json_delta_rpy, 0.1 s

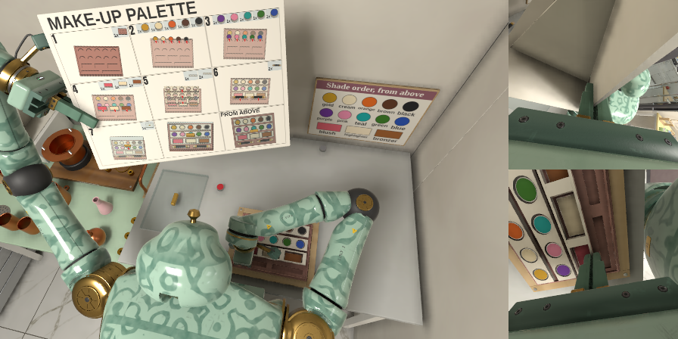R 321 -60 40, 2 1 -100, -100 0 -2, 2. L 407 248 495, -9 -80 -59, -83 -27 49, 3. Base. Camera 94 -172 935, 50 15 -86, 20 -98 -5

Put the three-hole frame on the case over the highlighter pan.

{"right": {"position": {"x": -0.1, "y": -0.2, "z": -1.4}, "grip": 0.00}, "left": {"grip": 0.00}}
